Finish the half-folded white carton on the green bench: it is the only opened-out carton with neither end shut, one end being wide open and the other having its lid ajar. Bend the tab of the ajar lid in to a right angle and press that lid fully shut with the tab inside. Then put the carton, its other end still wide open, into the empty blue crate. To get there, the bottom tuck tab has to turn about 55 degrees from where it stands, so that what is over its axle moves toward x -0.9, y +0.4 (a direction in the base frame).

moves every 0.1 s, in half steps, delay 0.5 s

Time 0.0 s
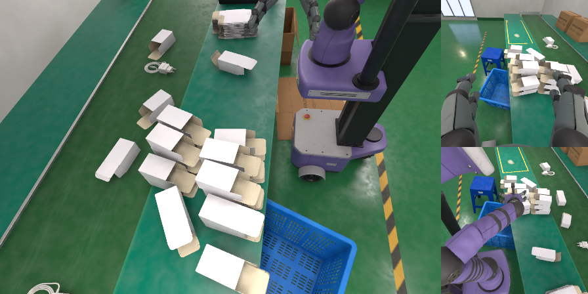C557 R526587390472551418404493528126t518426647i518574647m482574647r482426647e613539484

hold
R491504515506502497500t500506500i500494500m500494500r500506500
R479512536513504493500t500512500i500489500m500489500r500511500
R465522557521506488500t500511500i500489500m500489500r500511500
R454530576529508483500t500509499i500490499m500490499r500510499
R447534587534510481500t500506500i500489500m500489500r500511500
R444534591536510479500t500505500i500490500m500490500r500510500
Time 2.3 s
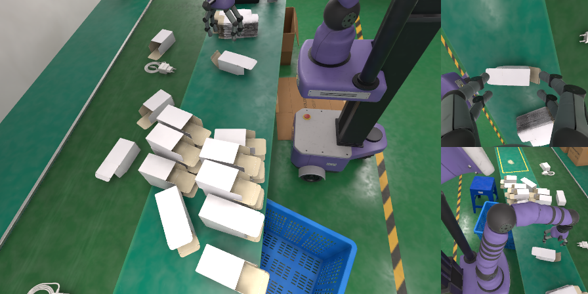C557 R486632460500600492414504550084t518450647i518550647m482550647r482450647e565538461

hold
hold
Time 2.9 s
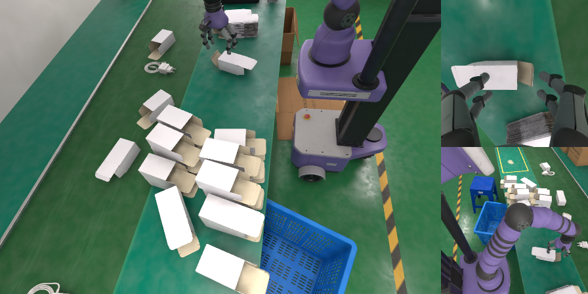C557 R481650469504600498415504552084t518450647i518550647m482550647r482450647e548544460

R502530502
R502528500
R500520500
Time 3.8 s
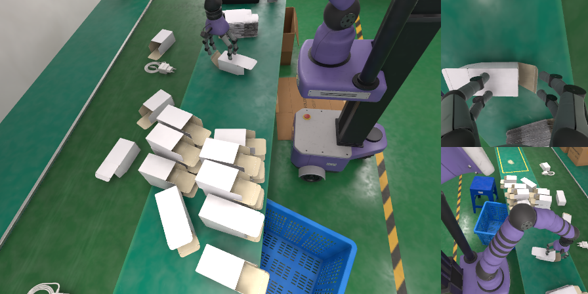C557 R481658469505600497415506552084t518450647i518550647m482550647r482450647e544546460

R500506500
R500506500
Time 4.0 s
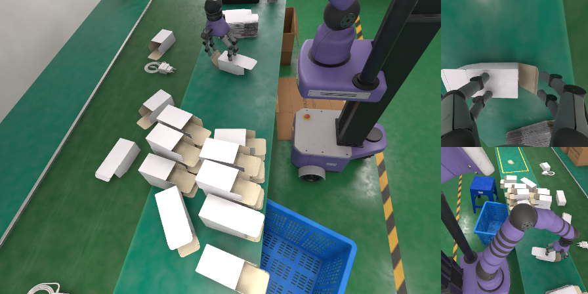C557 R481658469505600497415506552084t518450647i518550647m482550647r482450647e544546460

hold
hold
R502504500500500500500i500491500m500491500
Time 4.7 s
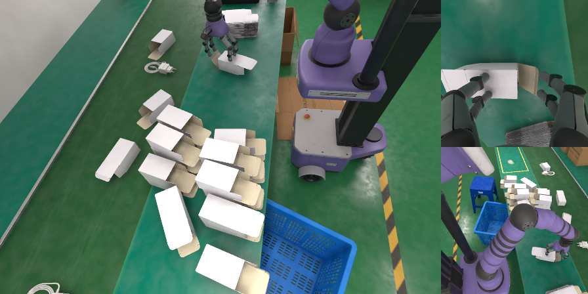C557 R481659469506600497415507552084t518450647i518550647m482550647r482450646e543547460

R500502500i500493500
Ri500495500
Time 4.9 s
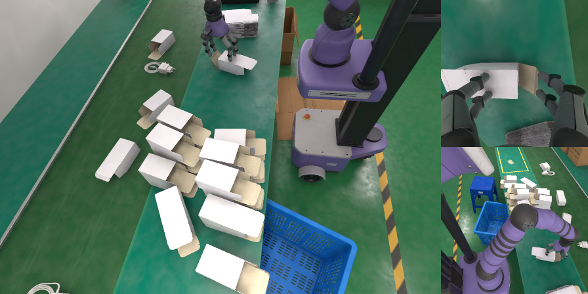C557 R481659469506600497415507552076t518450647i518542647m482542647r482450646e543547460

Rm500497499
Ri500499500m500497499
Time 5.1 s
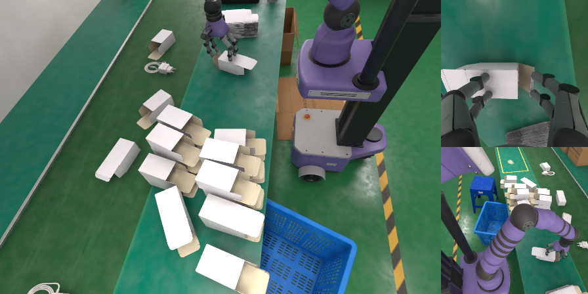C557 R481659469506600497415507552069t518450647i518535647m482535647r482450646e543547460

Ri500501500
Rm500501500
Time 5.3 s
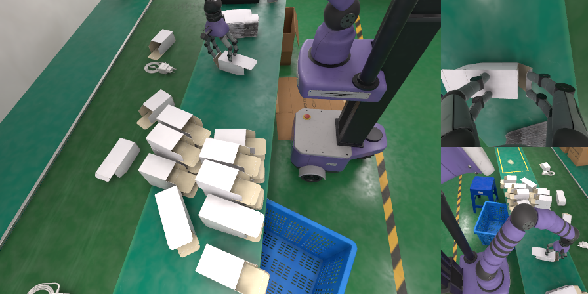C557 R481659469506600497415507552062t518450647i518528647m482528647r482450646e543547460

Ri500502501
Ri500501500
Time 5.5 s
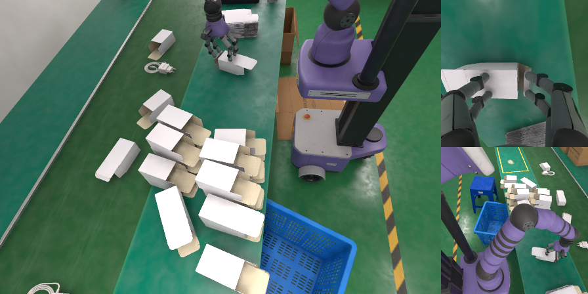C557 R481659469506600497415507552060t518450647i518526646m482527647r482450646e543547460

hold
Ri500499500
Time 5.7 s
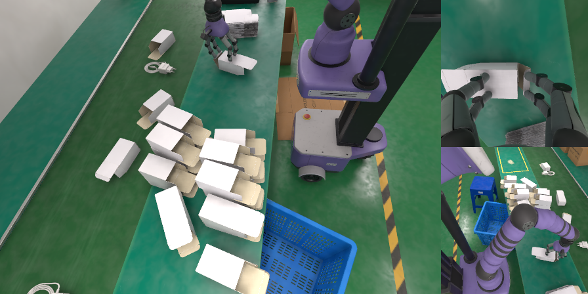C557 R481659469506600497415507552060t518450647i518525646m482525646r482450646e543547460

Ri500493500m500494500
hold
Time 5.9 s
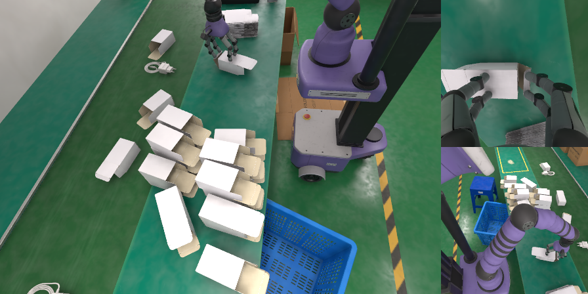C557 R481659469506600497415507552060t518450647i518526647m482525646r482450646e543547460

Ri500490499
Ri500490499
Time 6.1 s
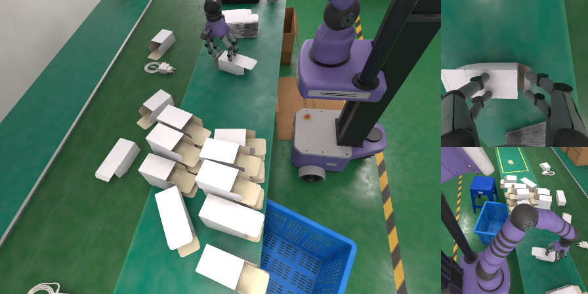C557 R481659469506600497415507552061t518450647i518527647m482526646r482450646e543547460

Ri500490499
Ri500493500m500500501
Ri500499501m500501502
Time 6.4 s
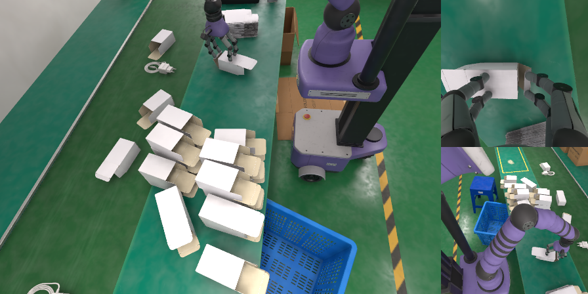C557 R481659469506600497415507552058t518450647i518524647m482523646r482450646e543547460

Ri500506502m500503503
hold
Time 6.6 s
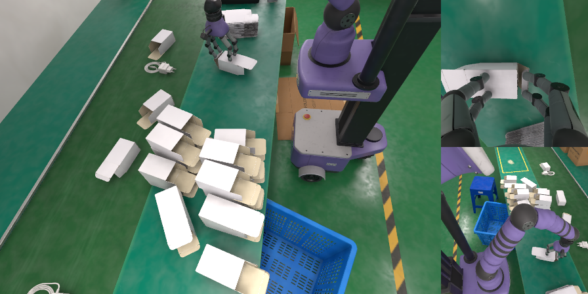C557 R481659469506600497415506552055t518450647i518521646m482520646r482449646e543547460

Ri500507500m500501500
Ri500508499m500499498
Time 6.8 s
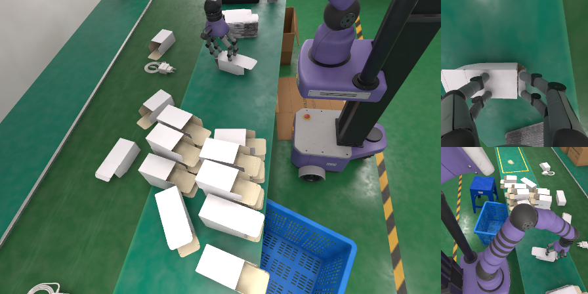C557 R481659469505600497415506552049t518450647i518515646m482519646r482449646e543547460

Ri500508499m500497497
Ri500503500m500496497
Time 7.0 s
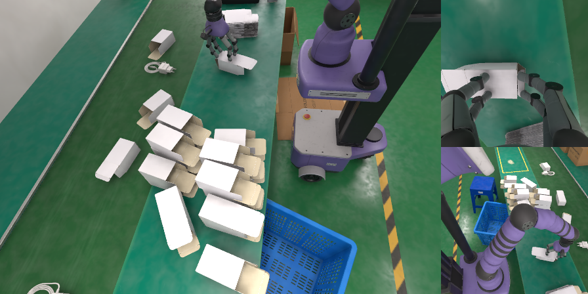C557 R481659469505600497415506552047t518450647i518513646m482518646r482449646e543547460

Ri500499501
Ri500494501m500500501
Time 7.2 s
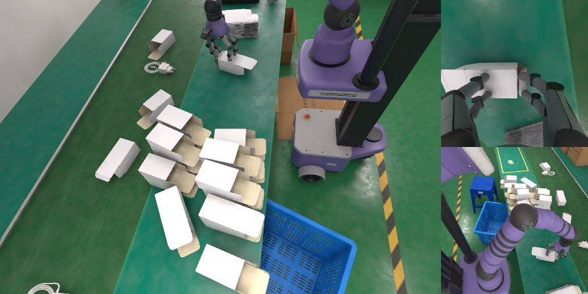C557 R481659469505600497415506552050t518450647i518516647m482521648r482449646e544547460

Ri500506501m500508502
Ri500515502m500516503
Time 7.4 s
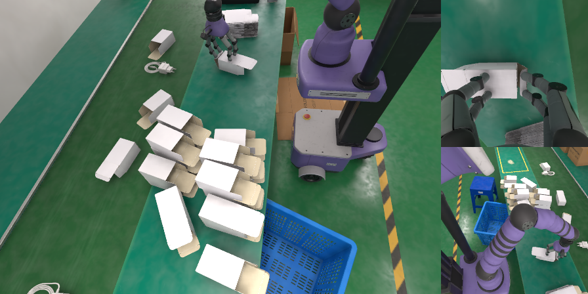C557 R481659469505600497415506552054t518450647i518520646m482521647r482449646e544547460

Ri500516502m500516503
Ri500514500m500515501
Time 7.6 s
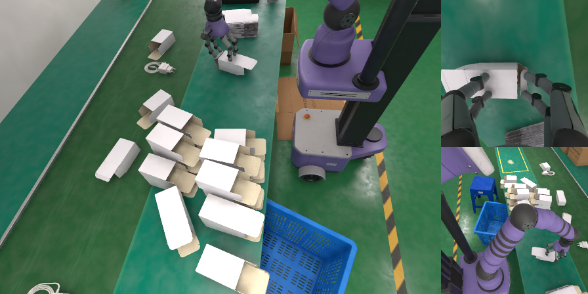C557 R481659469506600497415506552058t518450647i518524646m482519645r482450646e543547460

Ri500511499m500513500
Ri500510498m500512499
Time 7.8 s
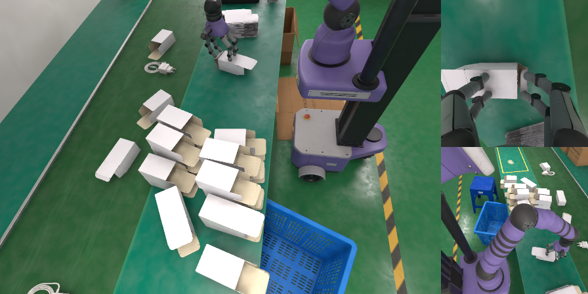C557 R481659469505600497415506552057t518450647i518523647m482518645r482449646e543547460

Ri500506498m500509499
hold
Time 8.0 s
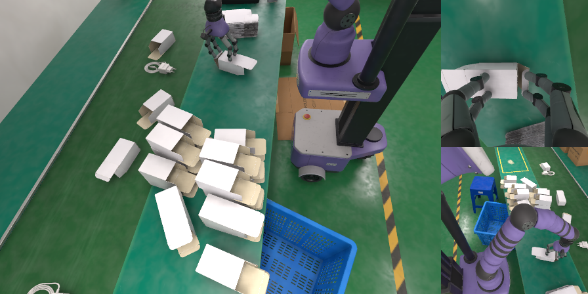C557 R481659469505600497415506552063t518450647i518528648m482525646r482449646e543547460

hold
hold
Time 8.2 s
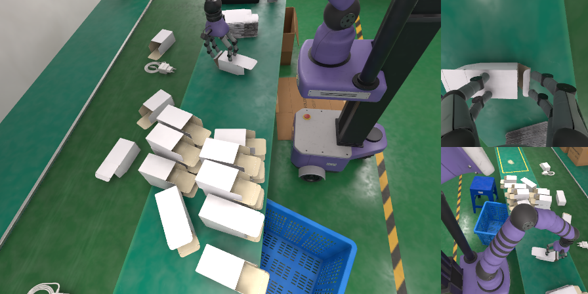C557 R481659469506600497415507552074t518450647i518540648m482537648r482450646e543547460

R500508500496502496500e488508495
R500512500493500491500e478514498
